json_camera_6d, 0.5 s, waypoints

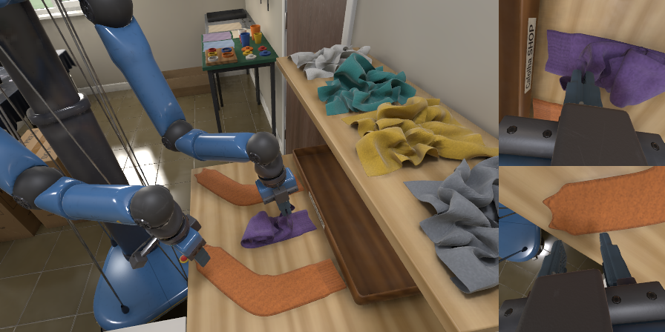R -129 212 655, 20 63 75, 79 35 -51, 45. L 100 120 755, 31 72 62, -92 39 1, 3. Base. Camera 668, -8 -76 -65
{"right": {"position": [-0.129, 0.212, 0.655], "rotation": [0.579, -0.695, 0.426, 0.790, 0.349, -0.505], "gripper": 0.045}, "left": {"position": [0.100, 0.120, 0.755], "rotation": [0.230, 0.577, -0.784, -0.923, 0.385, 0.012], "gripper": 0.003}, "base": [0.000, 0.000, 0.000]}

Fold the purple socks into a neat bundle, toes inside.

{"right": {"position": [-0.129, 0.212, 0.655], "rotation": [0.579, -0.695, 0.426, 0.789, 0.348, -0.505], "gripper": 0.045}, "left": {"position": [0.047, 0.124, 0.743], "rotation": [0.223, 0.582, -0.782, -0.858, 0.498, 0.125], "gripper": 0.001}, "base": [0.000, 0.000, 0.000]}
